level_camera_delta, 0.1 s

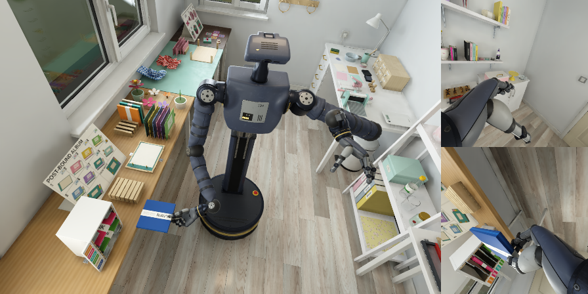R -164 1156 568, -91 -26 -32, -28 96 2, 10, tips 15 34 124, 23 60 125, 6 58 125, -10 43 56, -22 42 51. L 514 668 515, -29 58 -76, -85 20 48, 96, tips 15 12 123, 21 -106 124, 4 -106 125, -13 -107 122, -28 -104 102. Base. Camera 1263, 6 74 68, 100 -8 0

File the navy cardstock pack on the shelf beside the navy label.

R500499501500500501490t499518493i498489496m499492497r500500500l501500501 L500499502500500500500 B555500498
